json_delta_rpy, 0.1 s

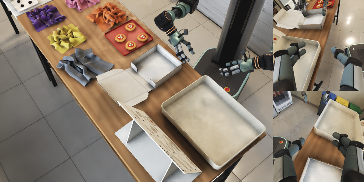R 581 -80 949, 14 79 -59, 96 5 29, 76, tips 0 -47 146, 12 46 147, -12 46 147. L 560 118 955, 15 -79 -60, -96 4 -29, 69, tips 0 44 146, 12 -42 146, -12 -43 147. Base. Camera 1581 282 2133, -46 -33 -82, -55 83 -3

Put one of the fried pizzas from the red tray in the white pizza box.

{"right": {"position": {"x": -0.1, "y": -20.3, "z": -4.3}, "rotation": {"roll": -2.4, "pitch": 1.7, "yaw": -3.0}}, "left": {"position": {"x": -0.2, "y": 0.5, "z": 0.0}, "grip": 0.56}}
